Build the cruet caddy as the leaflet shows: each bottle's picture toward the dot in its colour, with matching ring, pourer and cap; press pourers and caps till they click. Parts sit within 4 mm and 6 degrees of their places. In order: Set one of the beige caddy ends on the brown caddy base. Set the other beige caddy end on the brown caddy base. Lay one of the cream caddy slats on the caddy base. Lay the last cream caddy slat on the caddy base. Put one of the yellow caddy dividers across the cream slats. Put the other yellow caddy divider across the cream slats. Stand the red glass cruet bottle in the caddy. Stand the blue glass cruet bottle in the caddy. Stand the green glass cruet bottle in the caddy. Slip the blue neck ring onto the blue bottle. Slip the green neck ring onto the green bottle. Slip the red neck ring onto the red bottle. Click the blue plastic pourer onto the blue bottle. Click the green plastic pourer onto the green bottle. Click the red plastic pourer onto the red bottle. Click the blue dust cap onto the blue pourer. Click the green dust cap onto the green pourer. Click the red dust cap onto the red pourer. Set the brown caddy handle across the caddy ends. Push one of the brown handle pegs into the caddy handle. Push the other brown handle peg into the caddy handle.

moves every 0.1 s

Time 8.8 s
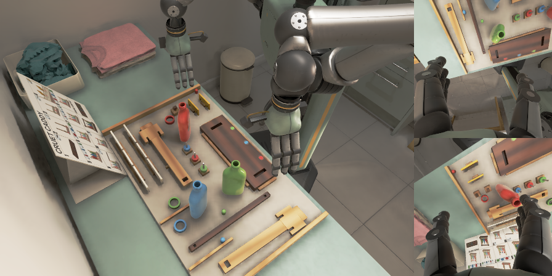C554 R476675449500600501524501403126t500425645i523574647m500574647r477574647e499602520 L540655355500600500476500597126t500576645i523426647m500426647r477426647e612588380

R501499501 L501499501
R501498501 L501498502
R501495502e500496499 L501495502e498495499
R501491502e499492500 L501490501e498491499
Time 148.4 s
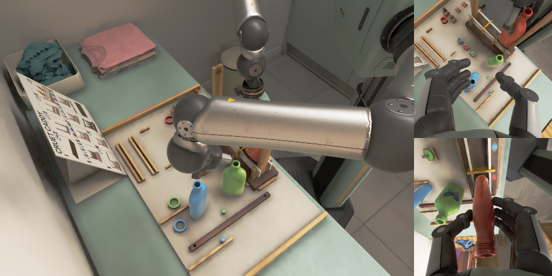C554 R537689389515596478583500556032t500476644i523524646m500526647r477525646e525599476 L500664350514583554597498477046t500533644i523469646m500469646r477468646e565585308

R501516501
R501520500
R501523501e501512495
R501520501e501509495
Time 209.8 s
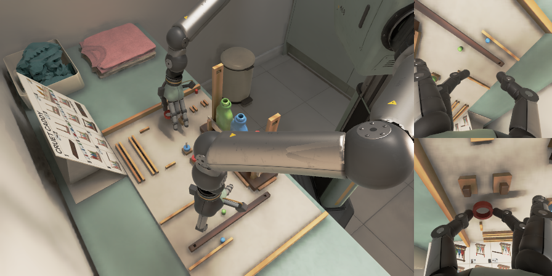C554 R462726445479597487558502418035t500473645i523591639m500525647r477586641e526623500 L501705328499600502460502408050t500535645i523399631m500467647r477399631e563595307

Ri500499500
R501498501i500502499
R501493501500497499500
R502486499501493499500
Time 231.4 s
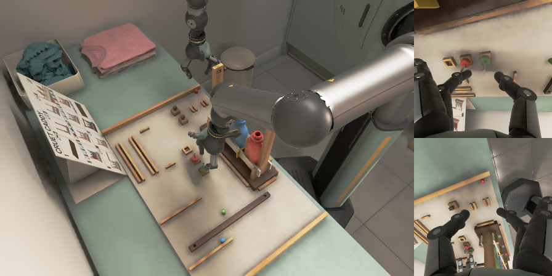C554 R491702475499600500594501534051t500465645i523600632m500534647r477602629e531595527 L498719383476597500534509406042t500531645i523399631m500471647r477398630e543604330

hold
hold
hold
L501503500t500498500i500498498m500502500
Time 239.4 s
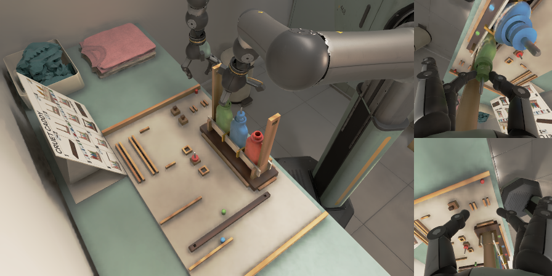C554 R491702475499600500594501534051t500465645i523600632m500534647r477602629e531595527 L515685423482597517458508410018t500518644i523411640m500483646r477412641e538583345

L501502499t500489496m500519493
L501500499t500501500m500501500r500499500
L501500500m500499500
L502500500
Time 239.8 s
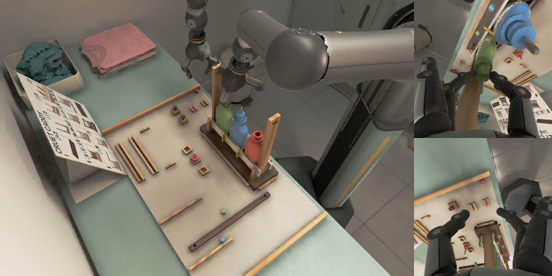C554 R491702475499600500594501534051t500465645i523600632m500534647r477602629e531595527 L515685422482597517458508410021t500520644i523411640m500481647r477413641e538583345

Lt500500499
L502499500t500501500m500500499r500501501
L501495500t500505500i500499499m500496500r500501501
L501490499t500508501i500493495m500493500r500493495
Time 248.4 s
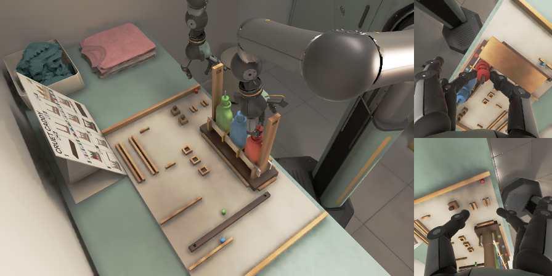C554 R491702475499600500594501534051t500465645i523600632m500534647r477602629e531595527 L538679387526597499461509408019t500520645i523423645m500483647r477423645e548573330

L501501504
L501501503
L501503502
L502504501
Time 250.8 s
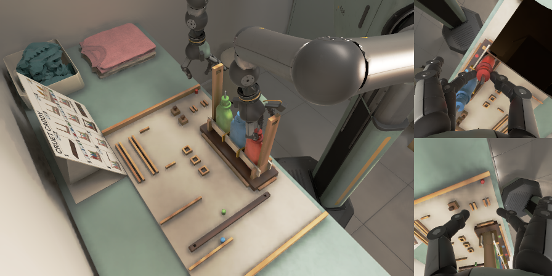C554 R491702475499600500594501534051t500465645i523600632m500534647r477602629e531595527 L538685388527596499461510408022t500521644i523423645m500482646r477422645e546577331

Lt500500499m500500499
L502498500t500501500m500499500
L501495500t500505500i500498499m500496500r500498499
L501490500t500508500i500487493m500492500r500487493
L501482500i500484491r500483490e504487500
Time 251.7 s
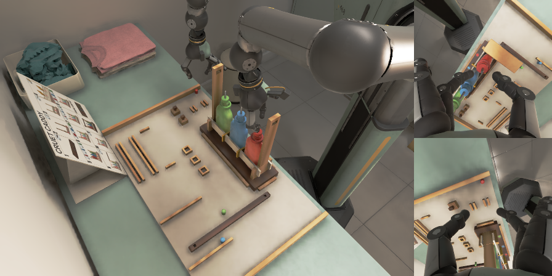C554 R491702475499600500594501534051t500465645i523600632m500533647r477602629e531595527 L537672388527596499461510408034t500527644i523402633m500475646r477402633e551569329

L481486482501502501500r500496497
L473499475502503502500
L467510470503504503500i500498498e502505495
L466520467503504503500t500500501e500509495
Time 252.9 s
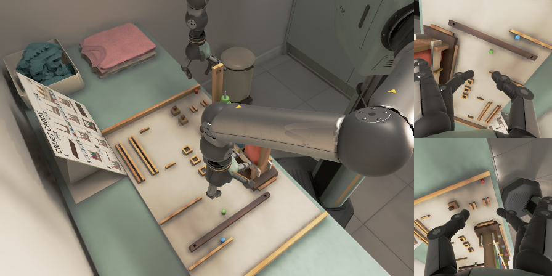C554 R491702475499600500594501534051t500465645i523600632m500534647r477602629e531595527 L511699348510599511439514422032t500526645i523401632m500476646r477398629e562592308

L504536459505509508500e525527478
L504536460504509509500
L503533465504509510500
L504529472504509509500i500497498e520521489
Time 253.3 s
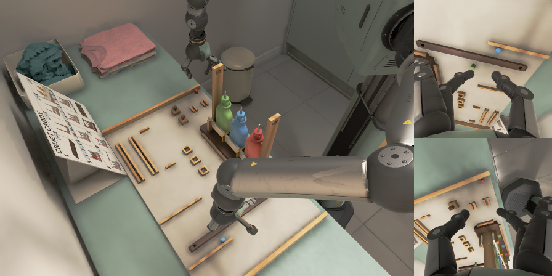C554 R491702475499600500594501534051t500465645i523600632m500534647r477602629e531595527 L512717328497598517426510433032t500526645i523402633m500476646r477398629e573602300

L503522480504508508500
L502515489503506507500i500496496
L501507497501504506500i500497497
L501502501500502503500
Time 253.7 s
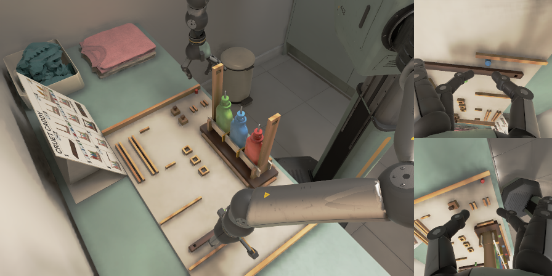C554 R491702475499600500594501534051t500465645i523600632m500534647r477602629e531595527 L513724321490597522420505441032t500526645i523399631m500476646r477398629e579607297

hold
hold
L501499501
hold
hold
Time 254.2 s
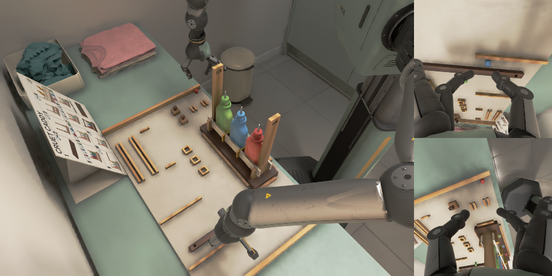C554 R491702475499600500594501534051t500465645i523600632m500534647r477602629e531595527 L513725322489597522419504441032t500526645i523398629m500476646r477398629e579607297

hold
L501498502
hold
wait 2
L500502500500500501500t500496500m500503501
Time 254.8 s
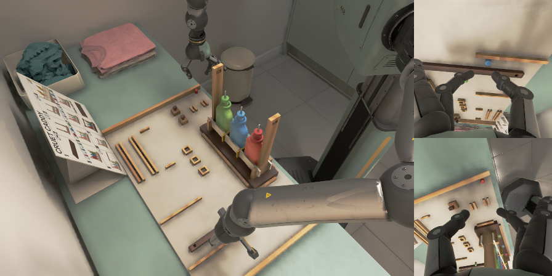C554 R491702475499600500594501534051t500465645i523600632m500534647r477602629e531595527 L513725322489597522419504441032t500526645i523398629m500476646r477398629e579607297

L499505498m500504501
L498510497500500501500t500499500m500501500
L497514497500500502500t500495499i500501501m500506498
L498514498t500498500i500499500m500502500
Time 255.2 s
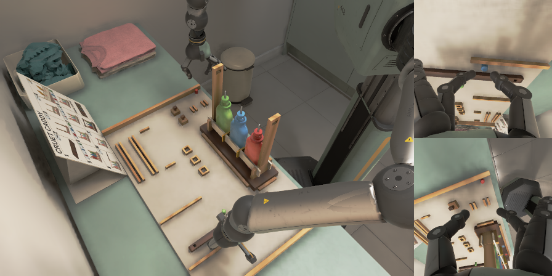C554 R491702475499600500594501534051t500465645i523600632m500534647r477602629e531595527 L511730320486597522419502442024t500522645i523398629m500480646r477398629e578609297

L499512499t500496499i500501501m500505499
L500507500t500499500i500500499m500500501
L501503501t500496500m500503500
Lt500496500i500498498m500504500
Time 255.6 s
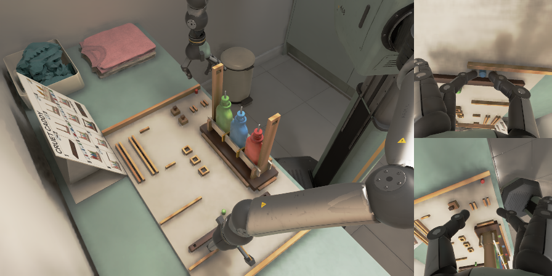C554 R491702475499600500594501534051t500465645i523600632m500534647r477602629e531595527 L511733320486597522419502442018t500519645i523401632m500483646r477398629e576612298

L501500501t500495500m500505500
Lt500495500m500504500
Lt500496500m500504500
Lt500501500m500501500
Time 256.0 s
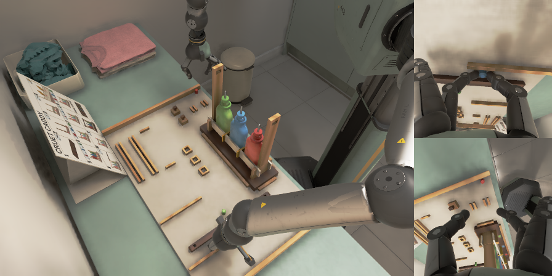C554 R491702475499600500594501534051t500465645i523600632m500534647r477602629e531595527 L511733320486597522419502442011t500515645i523401632m500486647r477398629e576612298

L501498501t500498499i500498498m500505498
L501494501t500494498i500501500m500510496r500504503
L501490501t500492497i500504504m500511495r500506505
L501484500t500492497i500505504m500511496r500506505
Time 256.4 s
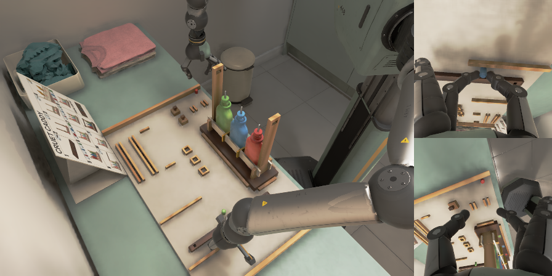C554 R491702475499600500594501534051t500465645i523600632m500534647r477602629e531595527 L511731320486597522419502442009t500514645i523405635m500488646r477402633e577611298

L502481500i500505504r500506505
L502483500i500505503r500506505
L501488501i500504503r500507505
L501493501t500492497m500512495r500506504
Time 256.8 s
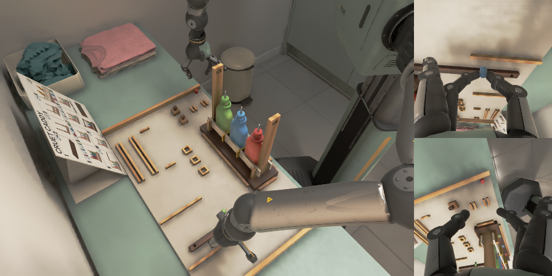C554 R491702475499600500594501534051t500465645i523600632m500534647r477602629e531595527 L511725320486597522419501441008t500514644i523412641m500488646r477409639e580608296

hold
L501499501r500504502
hold
L501498501r500504502
L501493501i500501500r500505502
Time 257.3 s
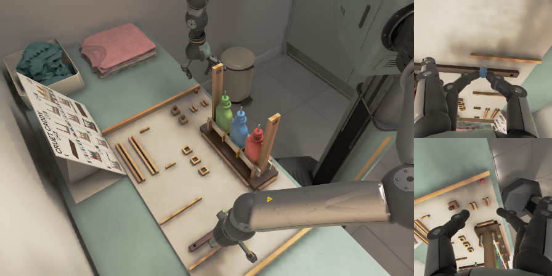C554 R491702475499600500594501534051t500465645i523600632m500534647r477602629e531595527 L511724320486597522419502441008t500514644i523411640m500488646r477415642e580608296

L501485501
L501475500r500505502
L501465500i500504502r500504502
L502457501499500500500i500506503e510482496
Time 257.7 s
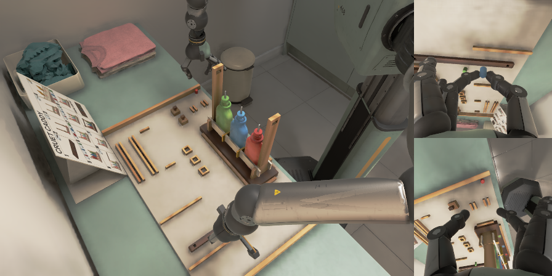C554 R491702475499600500594501534051t500465645i523600632m500534647r477602629e531595527 L511712319486597522419501441008t500514644i523414641m500488646r477421644e584604294

L502451503
L502451509i500505503
L502454517500499500500i500505502
L501458527500498500500
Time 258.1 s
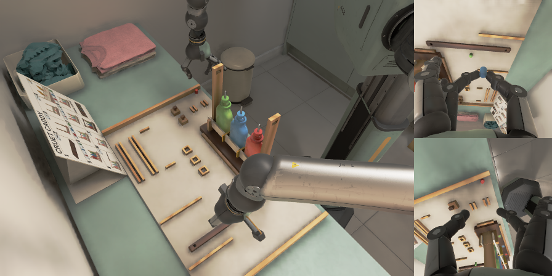C554 R491702475499600500594501534051t500465645i523600632m500533647r477602629e531595527 L512694323485597522419501441008t500514644i523420644m500488646r477422645e589597292

L500461536500497500500
L499464543500497500500
L499467546500497500500e481485509
L499473549500497500500e477485511
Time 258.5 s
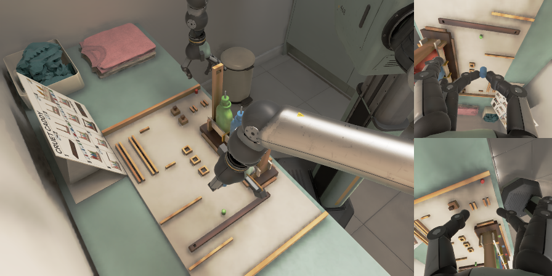C554 R491702475499600500594501534051t500465645i523600632m500534647r477602629e531595527 L511677344484596521423501437008t500514644i523422645m500488646r477422645e586592294

L499479551500496500500e474487513
L501486553501496500500e472490515
L503489555501496500500e471490516
L509493554501495500500e471492518
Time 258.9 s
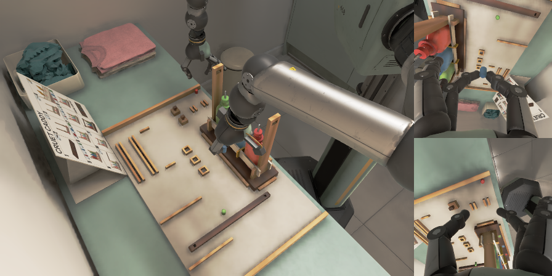C554 R491702475499600500594501534051t500465645i523600632m500534647r477602629e531595527 L511671367483596520427502432008t500514644i523422645m500488646r477422645e575587300

L514493554501495501500e472491520
L520492553501495501500
L522492552501495501500
L523494549501495500500
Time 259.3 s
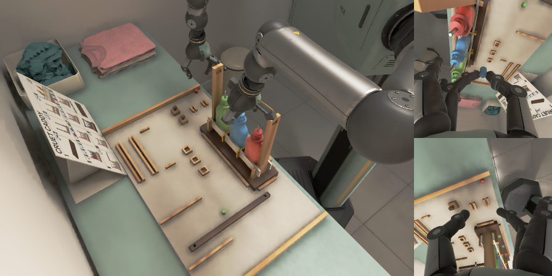C554 R491702475499600500594501534051t500465645i523600632m500534647r477602629e531595527 L518669387481596520432502427008t500514644i523422645m500488646r477422645e563583309

L521495544502496500500
L516498536502496500500
L512501525501497500500e483495521
L507503514
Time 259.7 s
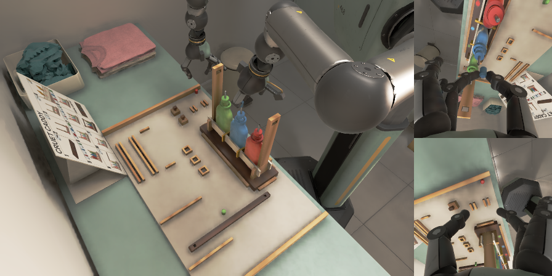C554 R491702475499600500594501534051t500465645i523600632m500534647r477602629e531595527 L526668404480596520436503423008t500514644i523422645m500488646r477422645e553580320

L504503506
hold
hold
hold
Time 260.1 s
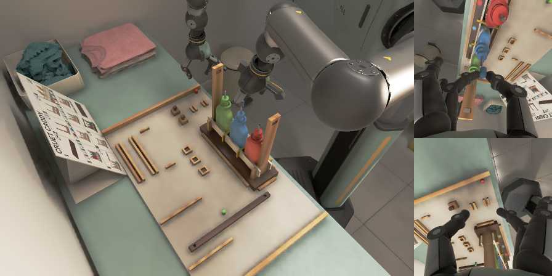C554 R491702475499600500594501534051t500465645i523600632m500534647r477602629e531595527 L526669405480596520436503423008t500514644i523422645m500488646r477422645e552580322

hold
hold
hold
L501500499
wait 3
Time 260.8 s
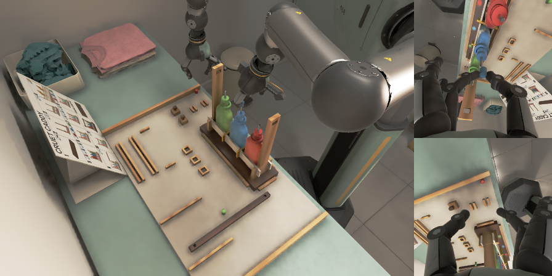C554 R491702475499600500594501534051t500465645i523600632m500534647r477602629e531595527 L526669405480596520436503423008t500514644i523422645m500488646r477422645e552581321

L501500501
L502501502501500499500
L502502502502500498500
L502503502502499498500
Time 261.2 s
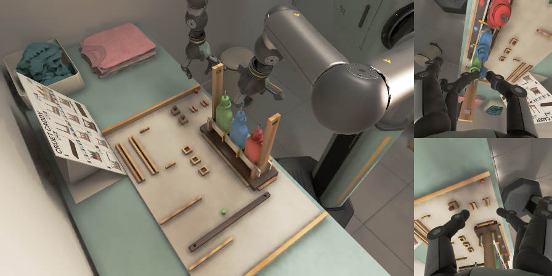C554 R491702475499600500594501534051t500465645i523600632m500534647r477602629e531595527 L526670405482596522437506423008t500514644i523422645m500488646r477422645e552581321

L502503502501499498500
L502503502
L501504501
L501504500
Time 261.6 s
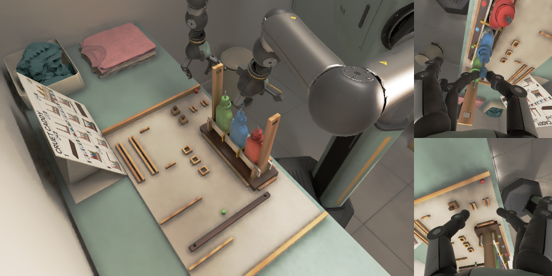C554 R491702475499600500594501534051t500465645i523600632m500533647r477602629e531595527 L526672406484596522437507422008t500514644i523422645m500488646r477422645e551583321

L502504500
L502503500
L501503500
L501504500
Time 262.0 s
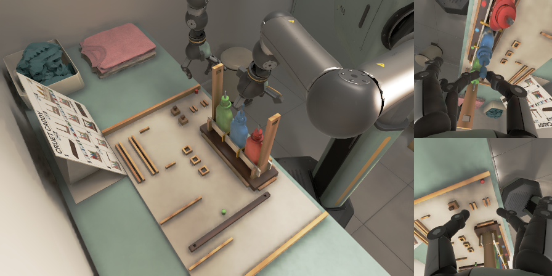C554 R491702475499600500594501534051t500465645i523600632m500533647r477602629e531595527 L526674406483596522437507422008t500514644i523422645m500488646r477422645e551584321

L501504501
L501504501
L502503500
hold
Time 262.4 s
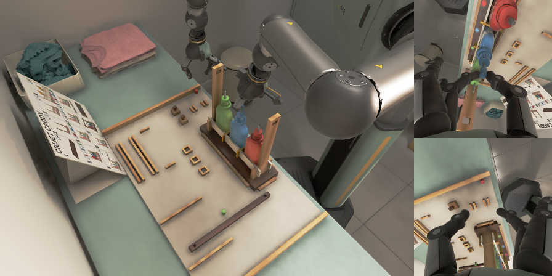C554 R491702475499600500594501534051t500465645i523600632m500534647r477602629e531595527 L526675406483596522437507422008t500513644i523422645m500488646r477422645e550585321

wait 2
L501500500t500496499m500506498
Lt500501500m500501500
L501500500m500499500
Lt500501500
Lt500501500m500499500
L502498500t500501500m500499500
L502494500t500505500i500498499m500495500r500498499
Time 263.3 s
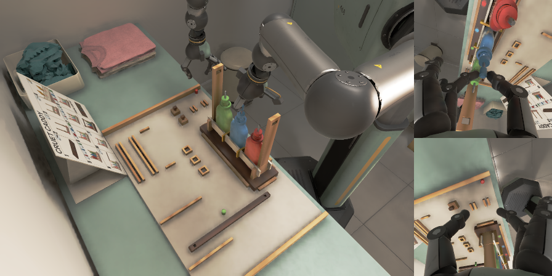C554 R491702475499600500594501534051t500465645i523600632m500534647r477602629e531595527 L526675406484596522437507422012t500516645i523422645m500486646r477422645e550585321

L501489499t500502500i500492496m500499500r500492496
L501479499499500499500t500504500i500490495m500496500r500490495
L500470499498500498500t500507500i500487493m500494500r500485491
L497467495497500497500t500507500i500487492m500493500r500487491e505476504
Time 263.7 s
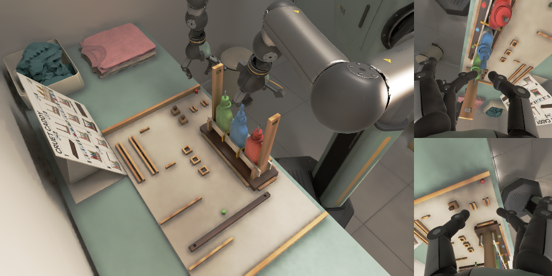C554 R491702475499600500594501534051t500465645i523600632m500534647r477602629e531595527 L526666405485597521437507423021t500520645i523412640m500481646r477412640e552580321

L495471488496500497500i500488491r500487491
L491484478496500497500i500491493r500491493e510488494
L487500469497500497500i500494495e513493489
L484516460498500497500i500496497r500498498e513503485
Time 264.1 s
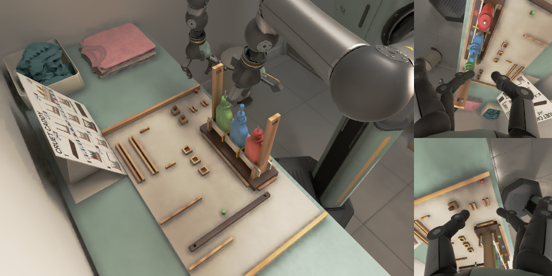C554 R491702475499600500594501534051t500465645i523600632m500534647r477602629e531595527 L522660397489598516437506423031t500525645i523400631m500477646r477400632e557573319

L482527456498500498500r500496496
L482533455i500499499r500496496
L482534455499500499500
L484534456498500499500r500496496
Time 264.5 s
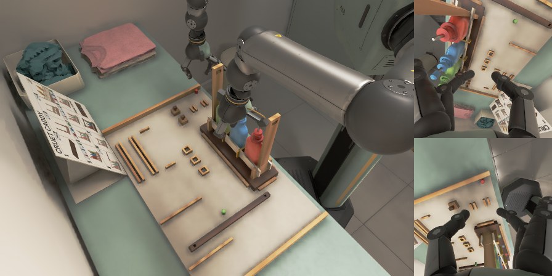C554 R491702475499600500594501534051t500465645i523600632m500534647r477602629e531595527 L514673377492599515437506422031t500525645i523398630m500476646r477401632e562581311

L486536458498501499500r500496496
L490539462498500499500
L496544466498500498500
L503547471497500498500
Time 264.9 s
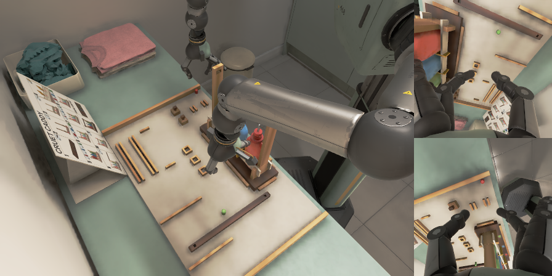C554 R491702475499600500594501534051t500465645i523600632m500534647r477602629e531595527 L509691359495599512437506423031t500525645i523398629m500476646r477401632e564590307

L507550475497500498500
L510551477497500498500
L510548480497500498500e493519504
L508540485497500498500e490518507
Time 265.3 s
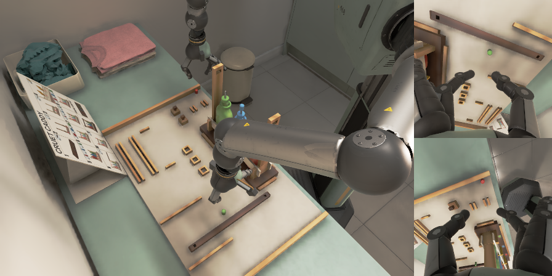C554 R491702475499600500594501534051t500465645i523600632m500534647r477602629e531595527 L512711349498600508437505422031t500525645i523398629m500476646r477401632e563600307

L506531490497501498500e490518508
L504520495497501498500e491515508
L502509499498500498500
L502503500
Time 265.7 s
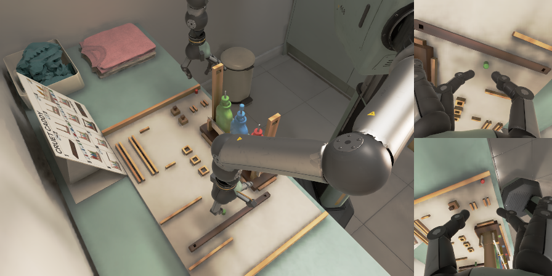C554 R491702475499600500594501534051t500465645i523600632m500533647r477602629e531595527 L514724345503600503437504423031t500525645i523398629m500476646r477401632e560606309

hold
hold
hold
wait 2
L500499501
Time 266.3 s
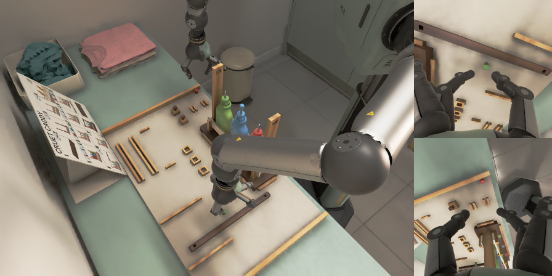C554 R491702475499600500594501534051t500465645i523600632m500534647r477602629e531595527 L514724345503600503437504423031t500525645i523398629m500476646r477401632e560606310

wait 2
L501499501
hold
Lt500499500m500501500r500496497
L501502500499500501500
L500506499t500497499i500501501m500505499r500498498
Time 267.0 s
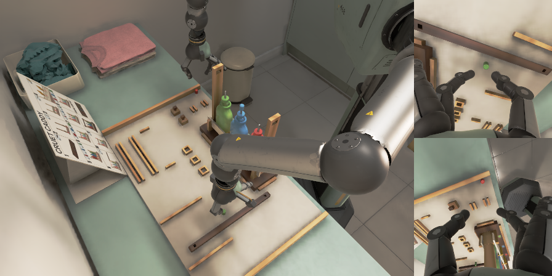C554 R491702475499600500594501534051t500465645i523600632m500534647r477602629e531595527 L513725345502600503437503423030t500525645i523398629m500477646r477399630e560606310

L499512498500500501500t500499500i500499500m500501500r500499499
L498516498500499501500r500499499
L499517498t500497499i500501501m500504499r500501500
L500514499500500501500t500500501i500501500m500500501r500499499
